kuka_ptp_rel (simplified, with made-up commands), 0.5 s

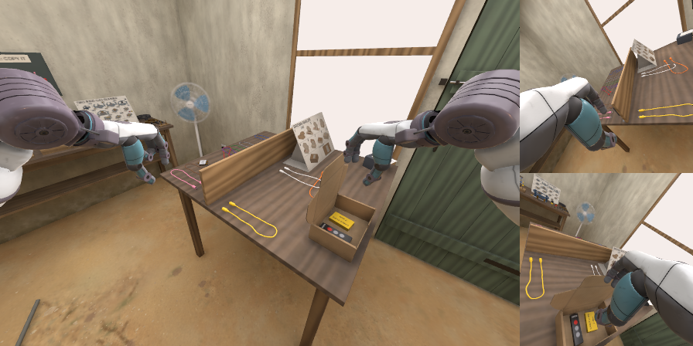R joints 77 59 -25 130 56 -87 40, 661 -267 1164, 25 5 -97, 95 16 25, 65, tips 21 15 153, 30 101 154, 6 100 155. L joints 81 64 -30 130 58 -82 42, 657 274 1165, 25 -4 -97, -95 16 -25, 31, tips 21 -23 153, 21 -93 155, 9 -54 93. Torso joints 436. Base. Head 0 31. Camera 226 0 1413, 85 0 -52, 0 -100 0

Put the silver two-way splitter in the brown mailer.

R: PTP_REL {A1 0.06, A2 -0.03, A3 -0.03, A4 0.05, A5 -0.02, A6 -0.07, A7 0.04}
R: GRIP(65.2)
L: PTP_REL {A1 -0.06, A2 0.09, A3 0.06, A4 0.02, A5 0.05, A6 0.07, A7 0.00}
L: GRIP(30.4)
SET_base({forward 28.0, left 60.5, turn_left -3.12})
